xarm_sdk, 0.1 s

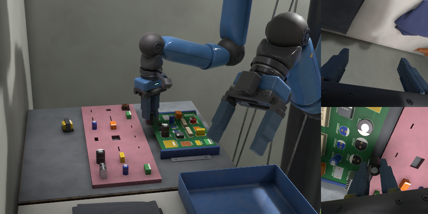R 400 -216 77, 0 0 -100, 98 18 0, 24. L 606 379 315, 65 20 -73, -7 98 20, 94. Base. Camera 1130 908 700, -52 -75 -41, -83 55 3
right.set_servo_cartesian([400.2, -215.8, 77.3, 179.8, -0.2, 100.2])
right.set_gripper_position(214)
left.set_servo_cartesian([606.2, 379.3, 315.2, 164.6, 40.6, 174.1])
left.set_gripper_position(850)
base.move(0.0, 0.0, 0.0)

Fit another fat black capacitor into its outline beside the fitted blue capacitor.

right.set_servo_cartesian([365.8, -220.5, 76.0, 179.8, -0.2, 86.7])
right.set_gripper_position(179)
left.set_servo_cartesian([606.6, 379.3, 314.9, 164.7, 40.6, 174.2])
base.move(0.1, 0.0, 0.0)
